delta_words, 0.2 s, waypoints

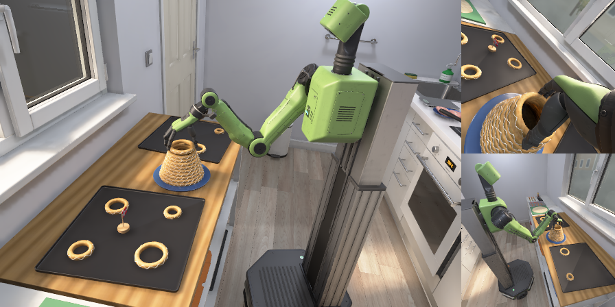R -150 609 1110, -1 100 3, -96 -1 -29, 95, tips 15 -9 124, 21 101 125, 4 101 125, -12 96 122. Base. Camera 758, 4 49 87, 100 -7 0

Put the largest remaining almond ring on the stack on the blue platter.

R down 7 close 15t500512503i500492502m500496501r500497501 B500500500
